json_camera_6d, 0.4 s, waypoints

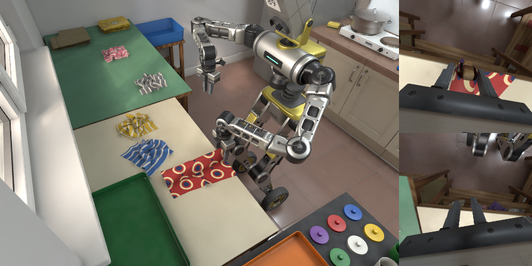R 43 -218 1309, 0 70 71, 75 47 -46, 24. L 103 95 1162, 0 70 72, 49 63 -61, 49. Base. Camera 919, 0 -70 -72
{"right": {"position": [0.043, -0.218, 1.309], "rotation": [0.660, -0.537, 0.525, 0.751, 0.471, -0.463], "gripper": 0.024}, "left": {"position": [0.103, 0.095, 1.162], "rotation": [0.873, -0.350, 0.340, 0.488, 0.627, -0.607], "gripper": 0.049}, "base": [0.000, 0.000, 0.000]}

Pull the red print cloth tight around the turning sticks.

{"right": {"position": [0.044, -0.218, 1.309], "rotation": [0.660, -0.537, 0.525, 0.751, 0.471, -0.463], "gripper": 0.024}, "left": {"position": [0.104, 0.066, 1.133], "rotation": [0.932, -0.261, 0.253, 0.364, 0.669, -0.648], "gripper": 0.053}, "base": [0.000, 0.000, 0.000]}
